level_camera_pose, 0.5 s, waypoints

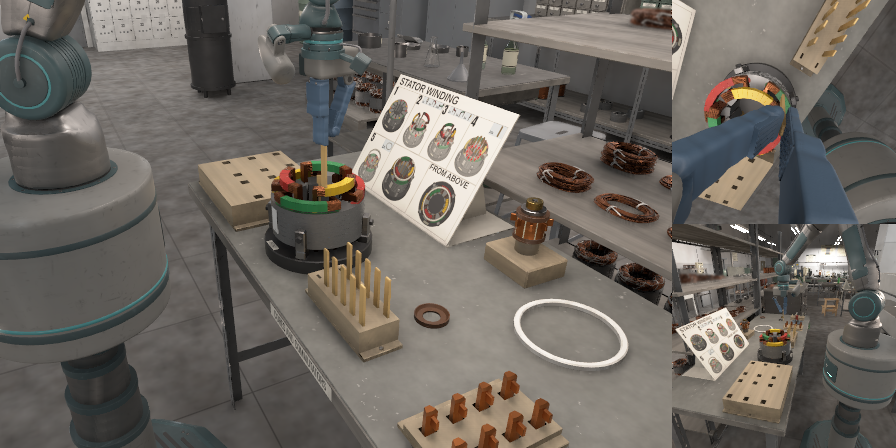R -22 295 891, -1 100 -1, -76 -1 -66, 3. Base. Camera 567, 0 46 89, 100 0 0
R495574473499600499424499434003 B500500500

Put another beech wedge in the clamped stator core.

R497573501499600499444499417000
